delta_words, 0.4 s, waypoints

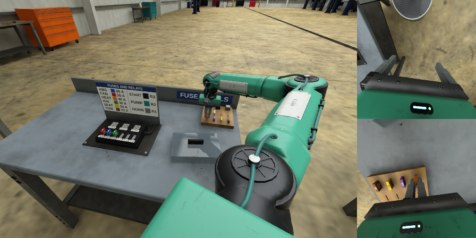R 163 525 721, 0 100 0, -98 0 21, 7. L -440 204 10, 0 100 0, -53 0 -85, 110. Base. Head -58 37. Camera 577, 0 61 79, 100 0 0

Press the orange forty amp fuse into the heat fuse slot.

R left 41 up 59 near 38 tipaway 0 close 7 L near 1 tipaway 0 B500500500
